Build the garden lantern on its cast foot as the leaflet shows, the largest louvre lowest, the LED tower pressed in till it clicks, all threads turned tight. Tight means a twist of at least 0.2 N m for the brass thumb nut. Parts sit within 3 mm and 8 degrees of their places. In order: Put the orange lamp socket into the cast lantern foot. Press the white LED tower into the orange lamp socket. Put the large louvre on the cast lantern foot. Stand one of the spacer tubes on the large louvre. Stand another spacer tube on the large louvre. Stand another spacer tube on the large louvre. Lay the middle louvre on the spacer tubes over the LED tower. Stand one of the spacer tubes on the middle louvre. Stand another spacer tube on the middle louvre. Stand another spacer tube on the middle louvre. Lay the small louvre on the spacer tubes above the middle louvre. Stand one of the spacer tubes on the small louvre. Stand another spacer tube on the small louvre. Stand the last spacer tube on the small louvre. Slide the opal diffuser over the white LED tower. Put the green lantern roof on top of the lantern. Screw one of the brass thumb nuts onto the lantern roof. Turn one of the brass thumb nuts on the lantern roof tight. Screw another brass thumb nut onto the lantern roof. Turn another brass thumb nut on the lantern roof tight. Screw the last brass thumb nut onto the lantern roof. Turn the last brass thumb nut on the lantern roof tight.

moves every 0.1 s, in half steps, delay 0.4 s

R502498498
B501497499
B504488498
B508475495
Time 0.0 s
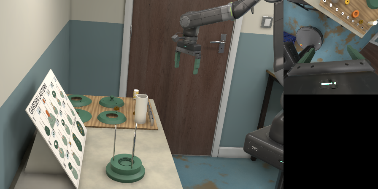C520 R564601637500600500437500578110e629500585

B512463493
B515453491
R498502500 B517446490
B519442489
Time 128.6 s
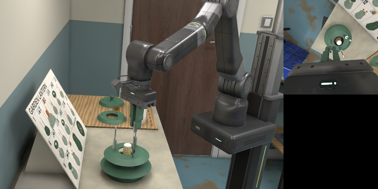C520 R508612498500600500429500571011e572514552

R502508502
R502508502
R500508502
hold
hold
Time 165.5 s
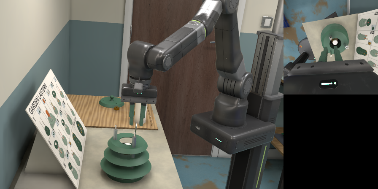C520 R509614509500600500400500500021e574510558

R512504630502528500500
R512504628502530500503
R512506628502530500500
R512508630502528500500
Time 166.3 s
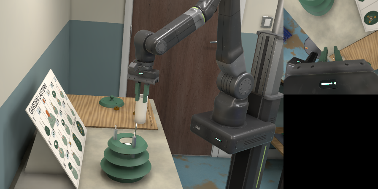C520 R513615564500600499409500542021e582498585

R512514628502528500500
R510516628504528501500
R510518628502528500500
R510518628502530500500
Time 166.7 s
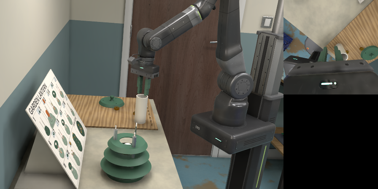C520 R515617592500600499420501560024e584497595

R508520628502530500500
R509522626502528500500
R509526626502528500500
R509530626502528500500
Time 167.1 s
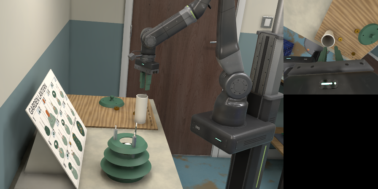C520 R517621620500600499435501576024e581497604

R509536624502528500500
R508542620504528499500
R508554614504528499500
R507564600502526502500
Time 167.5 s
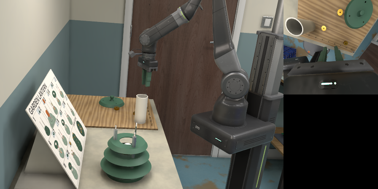C520 R520626647500600499453501588024e574500615

R504566566502520502500
R501558532502514500500
R499536508
hold
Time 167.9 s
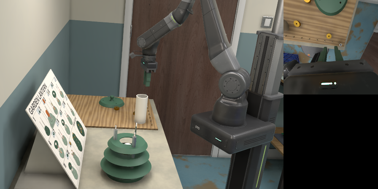C520 R522635673500600499473501596024e565507631

hold
R500498500
hold
hold
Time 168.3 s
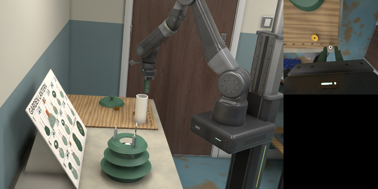C520 R522647683500600500484501599024e558515640

hold
R501498496
hold
hold
hold
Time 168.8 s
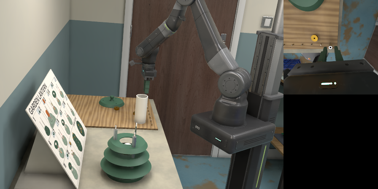C520 R522647683500600500484500599024e558515640

R500518498
R500534498
R502536498
R502528500
R502514500
